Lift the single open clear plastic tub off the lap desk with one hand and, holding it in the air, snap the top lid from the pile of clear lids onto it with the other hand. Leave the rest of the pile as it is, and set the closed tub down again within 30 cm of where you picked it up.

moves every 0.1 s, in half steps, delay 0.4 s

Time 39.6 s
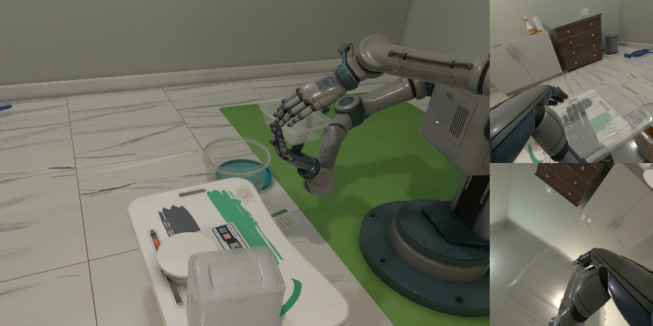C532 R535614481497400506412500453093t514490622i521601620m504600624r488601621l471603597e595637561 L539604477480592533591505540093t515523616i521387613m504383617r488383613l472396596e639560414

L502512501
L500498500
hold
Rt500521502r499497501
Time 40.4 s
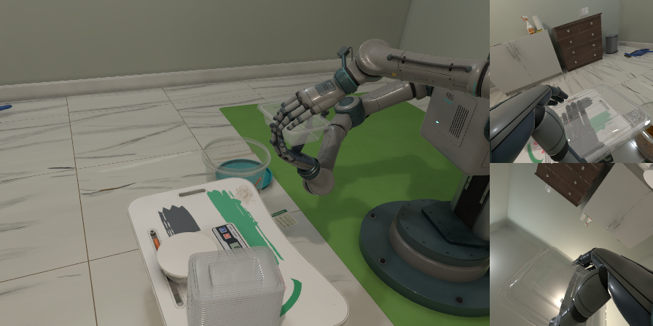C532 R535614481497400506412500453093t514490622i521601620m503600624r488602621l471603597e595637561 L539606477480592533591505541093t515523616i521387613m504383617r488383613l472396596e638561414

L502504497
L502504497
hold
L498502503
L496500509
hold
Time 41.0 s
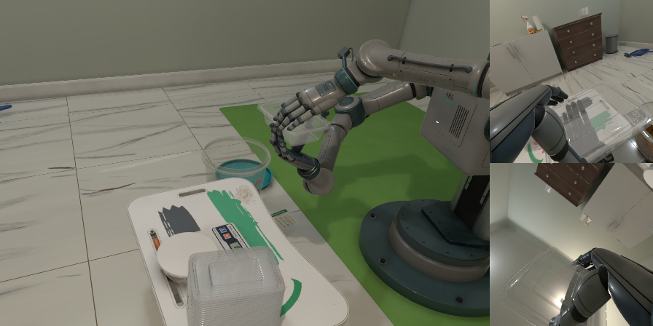C532 R535614481497400506412500453093t514490622i521601620m503600624r488602621l471603597e595637561 L539606476480592533591505541093t516523616i521387613m504383617r488383613l472396596e639561413

L498502503503502499500
L501502498
L502502497500500500500
hold
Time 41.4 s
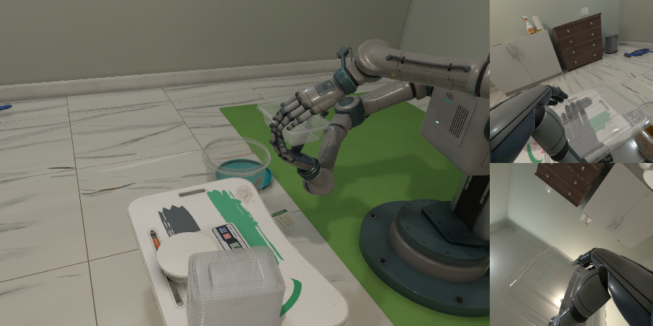C532 R535614481497400506412500453093t515490622i521601620m503599624r488601621l471603597e595637561 L538606477480592533591505541093t515523616i521387613m504383617r488383613l472396596e638561414

hold
Lm500502500
Lt500499500m500501500r500501500
L500500500t500501499i500499499m500499499r500499499l500499499
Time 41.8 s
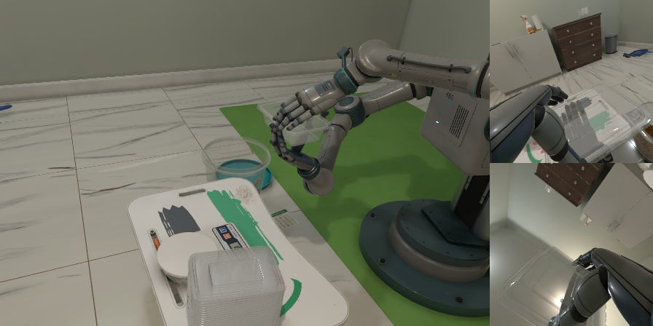C532 R535614481497400506412500453093t515490622i521601620m503599624r488601621l471603597e595637561 L539606477481592534591505540093t516523616i521387613m504383617r488383612l472396596e638561414

Rm502493500 Lt500504498i500496497m500497498r500497498l500497498
Lt499506496i500494496m500495496r500495497l500495497
Lt499505494i500494495m500494494r500495496l499490492
Lt500500499i500496497m500497496r500497497l499491492
Lt500499501m500500499r500499499
L500498500
L500494500r500501500
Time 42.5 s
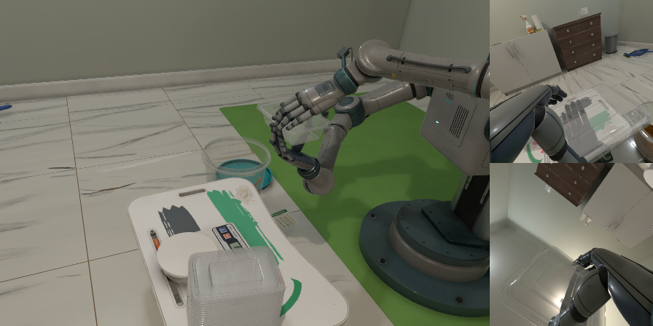C532 R535614481497400506412500453093t515490622i521601620m504599623r488601621l471603597e595637561 L539606477481592534591504540093t515529612i521381609m504378613r487378609l471389592e638561414

L500490500r500501500
L500490500
Rt498520502 L500492500i500501500
hold
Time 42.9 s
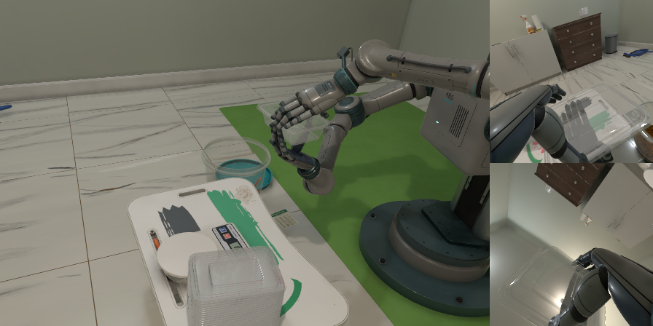C532 R535614481497400506412500453093t515490622i521601620m504599623r488601621l471603597e595637561 L539606477481592534591504540093t515528613i521379608m504378612r487377608l471383586e638561414

hold
hold
L500496500t500495504i500510508m500512508r500510508l501508508
L500490500t500487507
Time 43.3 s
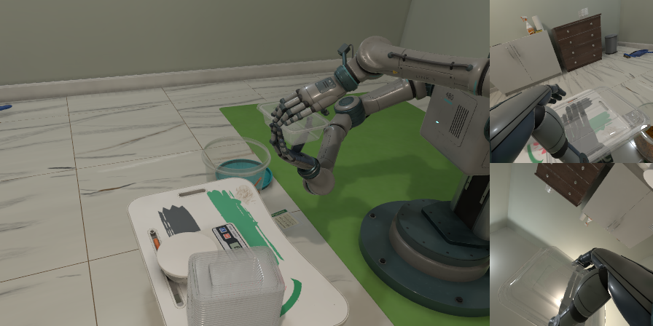C532 R535614481497400506412500453093t515490622i521601620m504599623r488601621l471603597e595637561 L539604477481592534591505540093t515528613i521380608m504378612r487378608l471383586e639561414

L498486503498500499500t500488506i500512508m500512508r500512508l501510508
L496484507497498498500t500491503i500514507m500512505r500514505l500510507
L492486512493498496500i500513505m500512503r500514504l500510506
L490490515492496494500t500498500i500511504m500511501r500510502l500509505
L490494515492496494500t500505498i500507502m500513500r500513500l500506504
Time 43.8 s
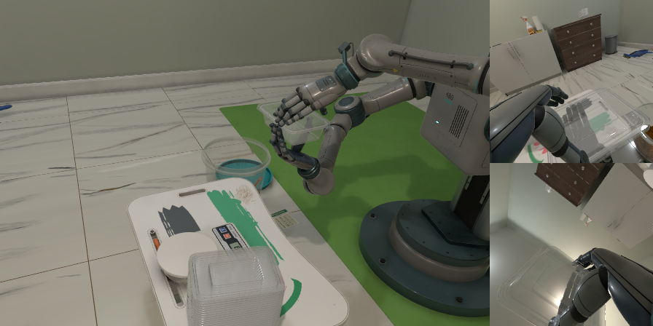C532 R535614481497400506412500453093t515490622i521601620m504599623r488601621l471603597e595637561 L538602477481592534591504540093t515518619i521390616m504389620r488388616l472392594e639560415

L490494515492496494500t500512494m500513500r500511500
L489494517492496494500i500510502m500513501r500511500
L491496518492496494500i500511501m500505500r500505500l501507503
L490498515493496496500t499500500i500504501m500499500r500504500l501510504
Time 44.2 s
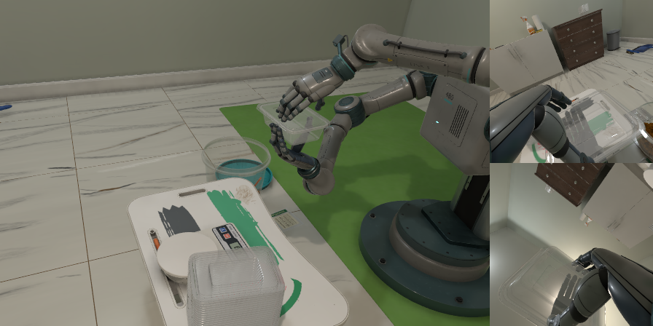C532 R535614481497400506412500453093t515490622i521601620m504599623r488601621l471603597e595637561 L537600480484595528591503542093t515515620i521404621m504404623r488404620l472403601e636557421

L491498513493496496500t500482505i500505500m500504499r500503500l501509503
L493500510495498497500t500496501i500502500m500503500l500503501
L497502508497498498500t500490504i500503500l500502501
L498506503t500494503
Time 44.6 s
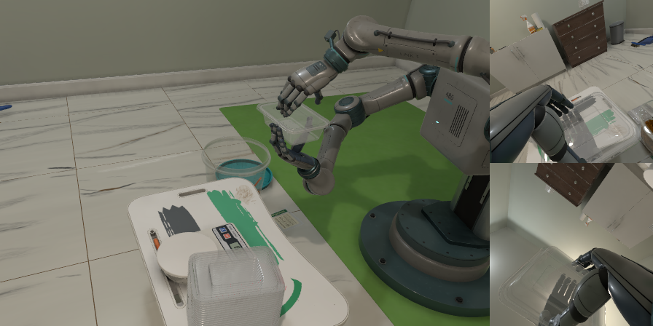C532 R535614481497400506412500453093t515490622i521601620m504599623r488601621l471603597e595637561 L535599483487597522589502545093t515523616i521415623m504414623r488414620l472410604e632555428

L499508502
Rm500494501r501497501 L500506500t500493501
L500504500t500491500
Lt500489500
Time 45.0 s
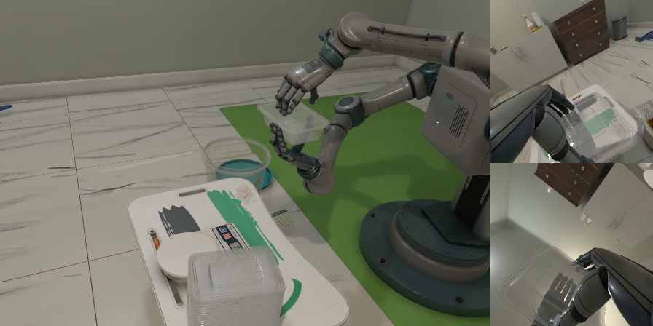C532 R535614481497400506412500453093t515490622i521601620m504599623r488601621l471603597e595637561 L534600485489597519589501546079t515511621i521417623m504417623r488416620l473415605e630554431

Lt500488500
Rr500495501 Lt500488500
Lt500486500i500508500m500504500
Lt500495500i500501500m500499500
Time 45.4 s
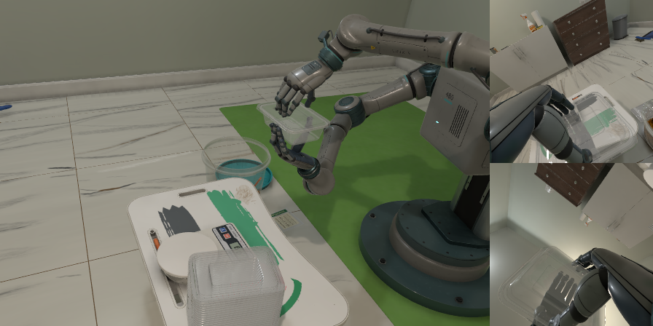C532 R535614481497400506412500453093t515490622i521601620m504600624r488602621l471603597e595637561 L534601485489597520589501546068t515500622i521417623m504417623r488416620l473415606e630554431

L500506500t500490499i500505500m500503500
L500510500t500502500i500496500m500498500
L500512500
L500512500t500506500
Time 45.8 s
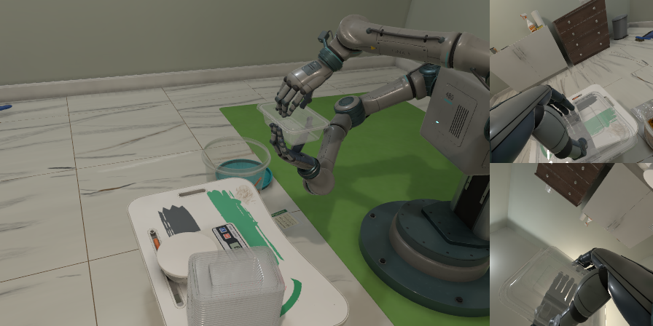C532 R535614481497400506412500453093t514490622i521601620m504600624r488601621l471603597e595637561 L534601485489597520589501546051t515486622i521421623m504419623r488416620l473415606e630554431

L500516500t499505500m500498500
L502518501t499505500
L503520499t499505500
L503524499
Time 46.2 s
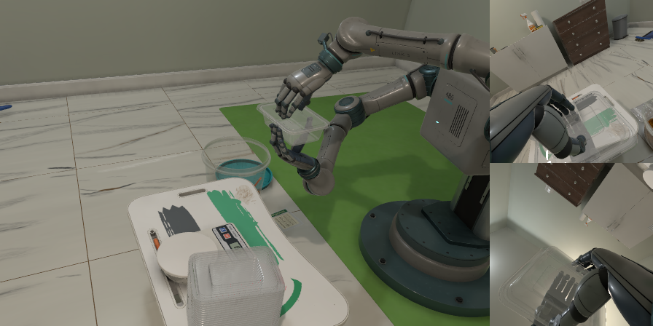C532 R535614481497400506412500453093t514490622i521601620m504600624r488601621l471603597e595637561 L533602484488597520589501546051t516485622i521418623m504418623r488416620l473415606e630555431

L502526501t498505501
L502530501
L502532501r499500500
Rt501524503i500489503m500494500r500501500 L502534501t497506501
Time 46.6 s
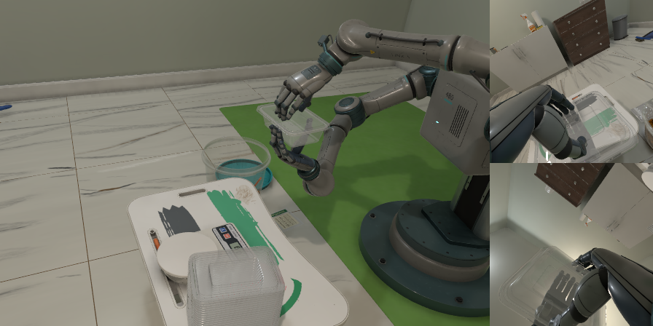C532 R535615481497400506412500453093t514490622i521602620m504600623r488601621l471603597e595638560 L533604484488597519589502546054t516487621i521417623m504417623r488416619l473415606e630555430

L502534501
L503536499t496505501
L503540499
R500498500 L500498500500500500500t495504501
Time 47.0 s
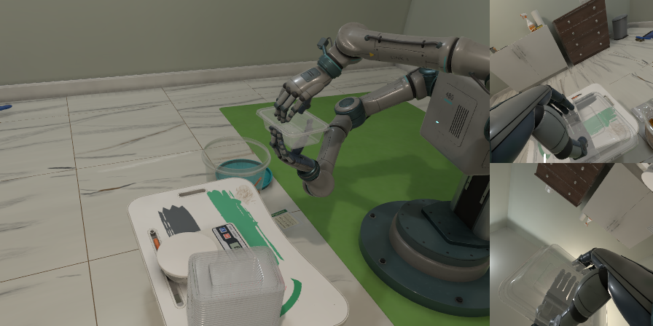C532 R535616481497400506412500453093t514490622i521602619m504600623r488601621l471603597e595638560 L533605484488597520589502546056t517488621i521417623m504416623r488416619l473415606e630555430

L502496501
Lm500501500
Lt498501500
Lt498500500
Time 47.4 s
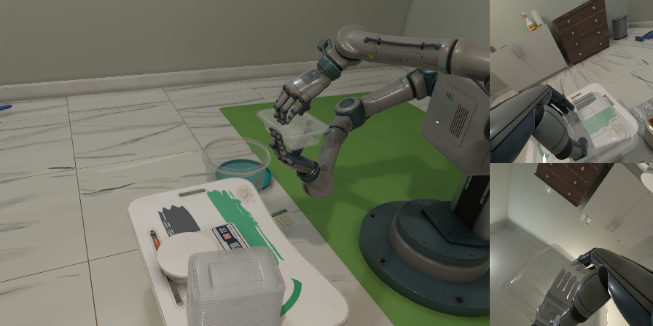C532 R535616481498400507412498453093t514490622i521601620m504600623r488602621l471603597e595638559 L533605484489597520589501546057t515489622i521417623m504416623r488417619l473415606e629556430

hold
L502506501498502499500
Lt499500500e487522487
Lt499500500e478540476
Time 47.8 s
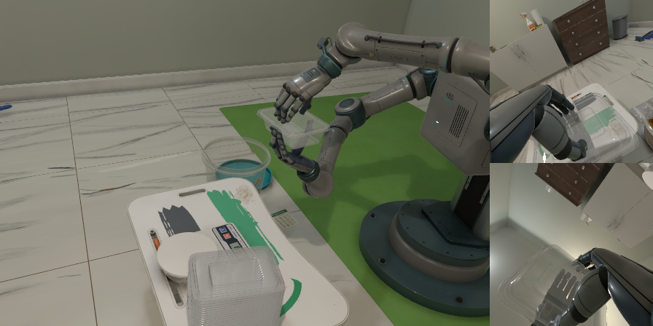C532 R535616481498400506412499453093t514489622i521601620m504600623r488602621l471603597e595638560 L533605484488597520589501546057t514490622i521417623m504417623r487416619l473415606e630556430

Lt499500500e476548472
Le475548476
Rt503525503r499500500 Le477550480
R500500500 Lt500494500i500505500m500505500r501505500l500505501e478546486
L499498497t500490500i500509500
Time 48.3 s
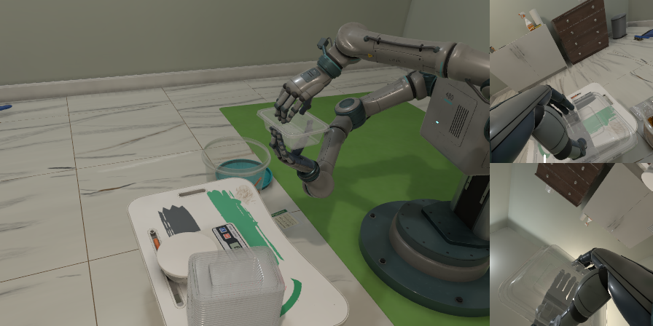C532 R535616481498400506412499453093t514489622i521601620m504600623r488602621l471603597e595638560 L534605485489597520589501546056t515488622i521417623m504417623r487416619l473415606e626562426

L501492498497498501500i500509500m500505500r500505500
L509482501493498507500t500499500i500501500m500505500r500505500
L519478503487498515500i500502500m500505500r500505500l500505501
L537480503479498527500t500502500r500504500
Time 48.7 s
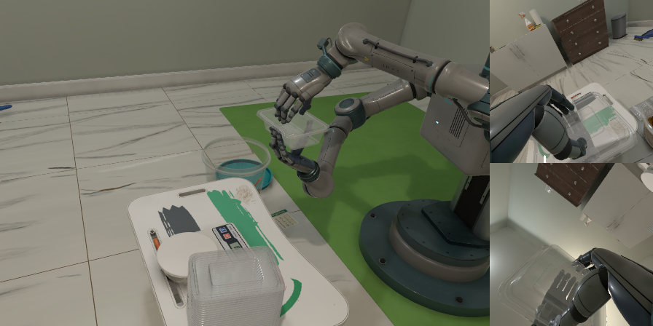C532 R535616481497400506412499453093t514489622i521601620m504600623r487602621l471603597e595638560 L534605485489597520589501546051t515486622i521420623m504420623r488419619l473418606e622570423

L548486503474496535500t500499500e529472488
L553488504470496540500i500502500l500501500e529468496
L554492505468496541500t501492498i500504499m500502499e529458510
L554494505465494541500t500497500i500499500m499500500e527452525
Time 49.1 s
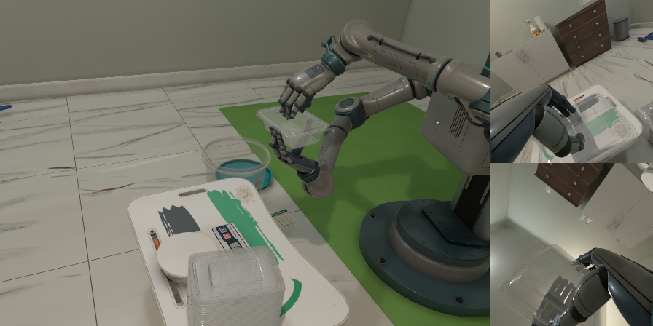C532 R535616481497400506412500453093t515489622i521601620m504600623r487602621l471603597e595638560 L536602485483597515588508547041t515481622i521425623m504425623r488424620l473421607e624568423

Rt500525503 L554498505465494541500i500498500
L548506508467494543500m500499501
L539516510467494543500
L531530511465494541500
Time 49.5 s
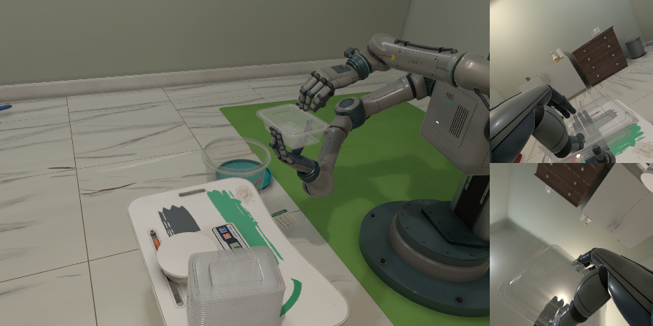C532 R535616481497400506412500453093t515489622i521601620m504600623r487602621l471603597e595638560 L546599484455589493579543543036t515479622i521429623m504427623r488426620l473425607e631560422

L525536510465494541500
L516538508469494539500
L508536506475496534500
L497530498482496524500e481520589
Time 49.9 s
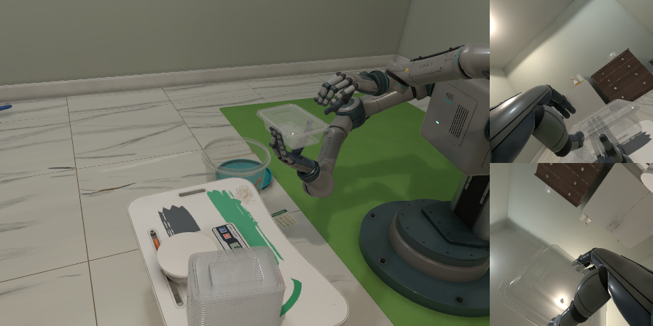C532 R535616481497400506412500453093t514489622i521601620m504600623r487602621l471603597e595638560 L556600485428561468555579528036t515478622i521427623m504427623r488426620l473425607e634547441

L488522492488498514500e479522546
L486516493e484516516
L489508495e492508502
L495504497e495504497
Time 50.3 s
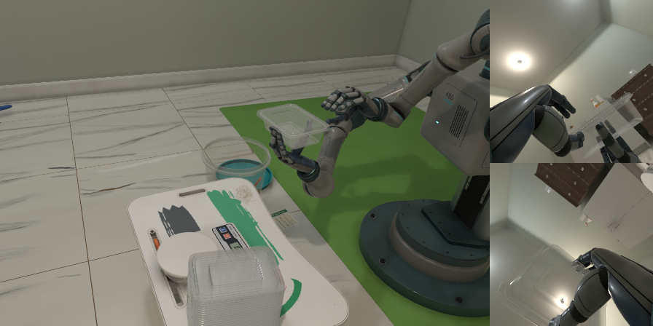C532 R535616481497400506412500453093t514489622i521601620m504600623r487602621l471603597e595638560 L558607486416532456530595511036t515478622i521427623m504427623r488426620l473425607e631547468

Le497502498
L500500500
hold
L498500499t500499500i500501500m500501500r500503500l500503500
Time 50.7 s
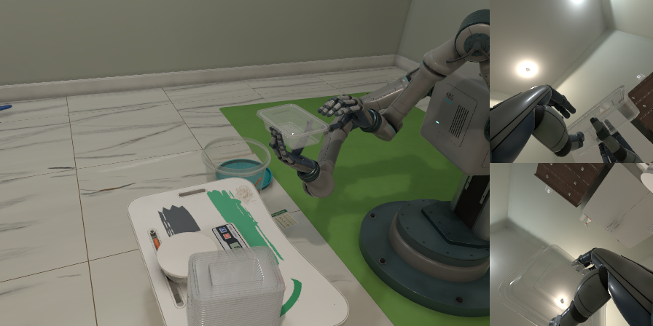C532 R535616481497400506412500453093t514489622i521601620m504600623r487602621l471603597e595638560 L556610484415527454526596508036t515478622i521427623m504427623r488426620l473425607e629549470

L495500497t501492498i500505499m500503499
L491498496t500499500i500501500m500501500
L489498495t501492498i500505499m500503499
L490498493t501486496i500508499m500505499
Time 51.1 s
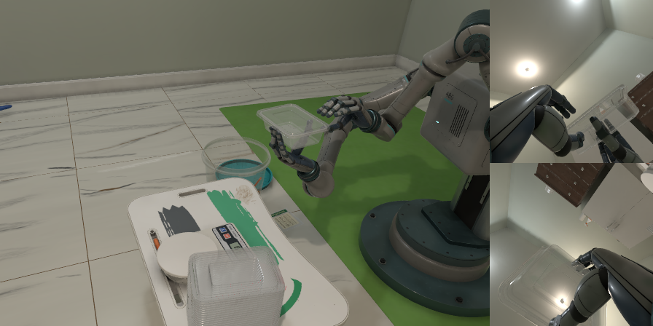C532 R535616481497400506412500453093t514489622i521601620m504600623r487602621l471603597e595638560 L556610484415527454527596508036t515478622i521427623m504427623r488426619l473425607e629549470

L490500493t500498500i500501500m500501500
L491500496t500495499i500502500m500502500
L491500496499500502500t499510503i500495501m500498501
L490498493
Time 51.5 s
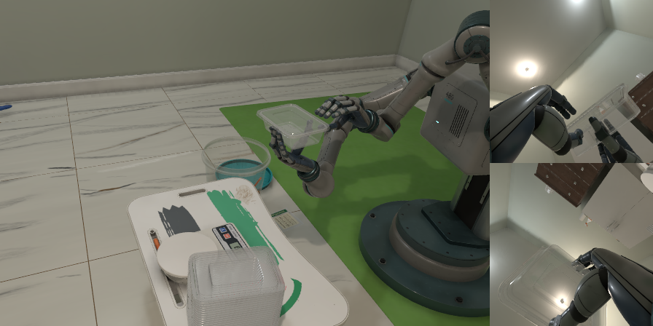C532 R535616481497400506412500453093t514489622i521601620m504600623r487602621l471603597e595638560 L554610483415527454527596508022t516468620i521433622m504431622r488429619l473428607e628549468

L490498493
L502500501i500499500
Rt504524503 Lt500502501
Lt500501500
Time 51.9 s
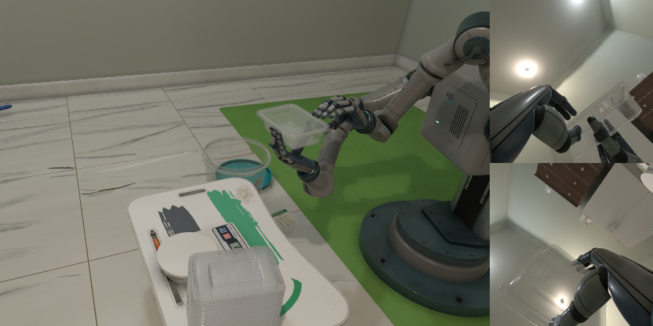C532 R535616481497400506412500453093t513489622i522601620m504600623r487603621l471603597e595638560 L551610482415526454526596508026t515472621i521431623m504431623r488429619l473428607e628550468

hold
Lt500499500
hold
hold
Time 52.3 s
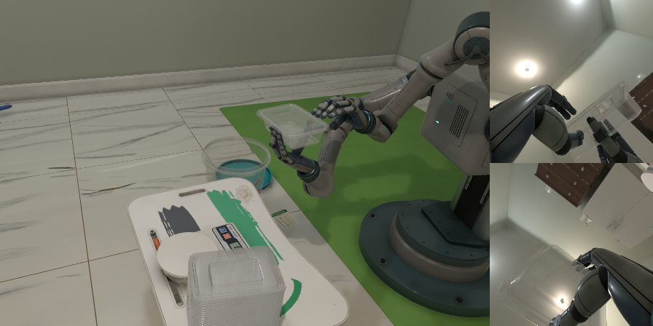C532 R535616481497400506412500453093t515489622i522601620m504600623r487603621l471603597e595638560 L552610482415526454526596508031t515476622i521430623m504430623r488429619l473428607e628550468

L497500498
L492498494501500498500
L500500500500500500500
hold
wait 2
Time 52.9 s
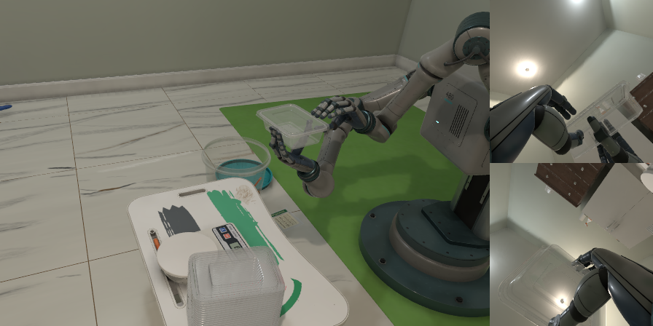C532 R535616481497400506412500453093t514490622i522601620m504600623r487603621l471603597e595638560 L551609482415527454526596508030t515475622i521430623m504430623r488429619l473428607e627550467

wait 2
Rt501525503 L504498501501500498500t500497500i500502500m500503500r500503500l500505500
L509496501t500494500i500504500m500506500r500505500l500508500
L506498502503502499500i500504500r500505500
L502500501t500494500i500505500m500506500r500505500l500506500
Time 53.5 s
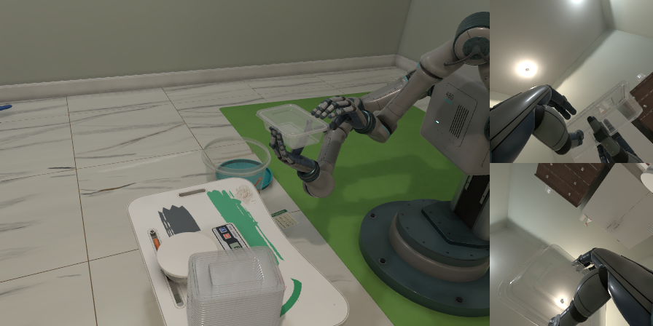C532 R535616481497400506412500453093t515490622i522601620m504600623r487603621l471603597e595638560 L551610482415526454526596508030t515475622i521430623m504430623r488429619l473428607e628550468

L500500500500500500500t500495500i500505500m500506500r500505500
Lt500495500i500505500m500506500r500505500l500503500
Lt500495500i500505499m500506500r500505500l500503500
Lt500495500i500505499m500506500r500505500
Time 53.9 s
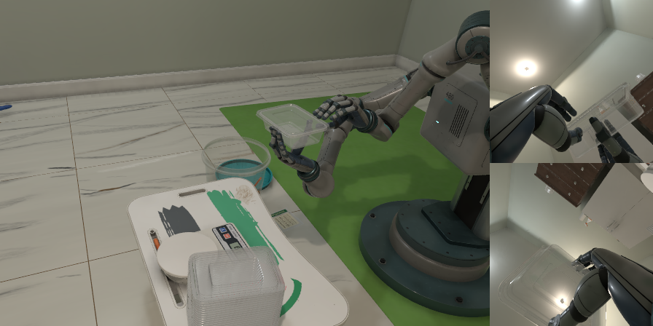C532 R535616481497400506412500453093t515490622i522601620m504600623r487603621l471603597e595638560 L553609482415528455527596509018t515469622i521434623m504436623r488435619l473436607e628549467

Lt500495499m500501499r500505500l500503500
Lt500499499i500501500r500505500l500503500
Li500503499r500505500l500503500
L500500500i500504499r500500499l500503500
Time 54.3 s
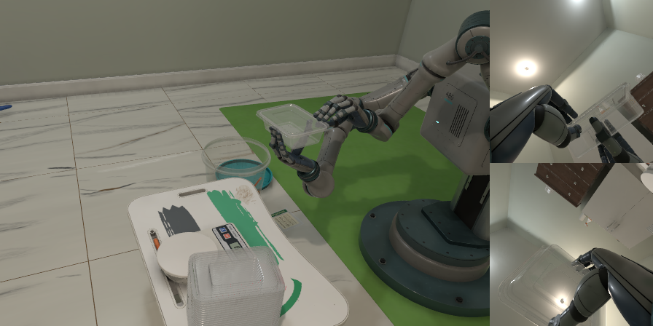C532 R535616481497400506412500453093t514490622i522601620m504600623r487603621l471603597e595638560 L553609482415528455527596509008t515465623i521440622m504442624r488441620l473439607e628549467

Lr500499499l500504499
Lt501491497i500499500m500501499r500502499l500501500
Rt500525503 Lt502483494i500504499m500503499r500502499
Lt503476490i499509497m500506498r501503499
